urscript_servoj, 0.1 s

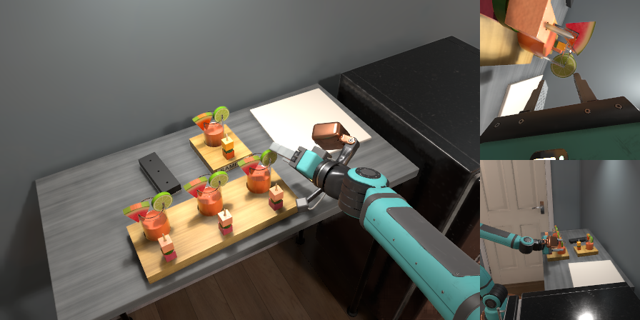R joints 4 -31 140 103 28 -55, 529 72 992, 90 40 -19, -8 58 81, 52. Base. Camera -83 330 1625, 69 -18 -70, -29 -96 -5
servoj([0.0630, -0.5348, 2.4424, 1.7957, 0.4839, -0.9560])
rq_move(135)
set_base([0.000, 0.000, 0.0000])

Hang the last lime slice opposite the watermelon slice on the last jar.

servoj([0.0789, -0.5591, 2.4296, 1.6995, 0.4889, -0.8629])
rq_move(137)
